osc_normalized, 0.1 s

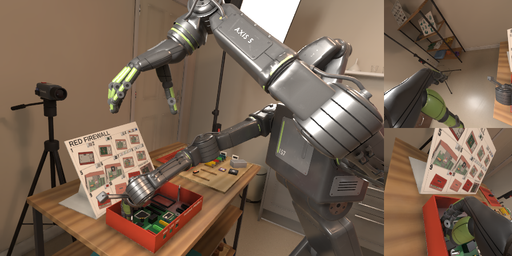R 600 -135 35, 1 -14 -99, 13 -98 14, 9, tips 11 34 123, 25 57 125, 6 59 125, -10 43 56, -22 41 51. L 578 122 478, 0 0 -100, -100 0 0, 96, tips 15 12 123, 21 -106 124, 4 -106 125, -13 -107 122, -28 -104 102. Base. Camera 610 605 568, -26 -93 -25, -97 24 11

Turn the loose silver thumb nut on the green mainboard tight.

[0.000, 0.000, 0.000, 0.000, 0.000, 0.000, 1.00, -0.042, -0.070, 0.029, 0.012, 0.035, 0.016, 0.002, 0.039, 0.020, 0.000, 0.000, 0.000, 0.000, 0.000, 0.000, 0.000, 0.000, 0.000, 0.000, 0.000, 0.000, -1.00, 0.000, 0.000, 0.000, 0.000, 0.000, 0.000, 0.000, 0.000, 0.000, 0.000, 0.000, 0.000, 0.000, 0.000, 0.000, 0.000, 0.000, 0.000]
